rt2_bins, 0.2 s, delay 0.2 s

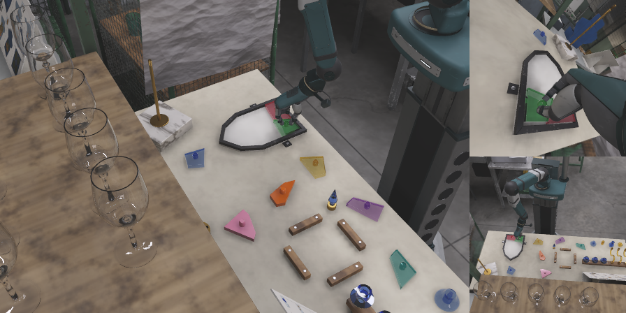R 404 -152 36, -1 -3 -100, 92 -40 0, 6, tips 15 31 124, 16 58 126, 7 45 63. Camera 989 911 1151, -24 -64 -73, -93 37 -1

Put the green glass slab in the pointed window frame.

0 128 128 128 128 128 128 240 128 119 130 126 137 131 128 128 128
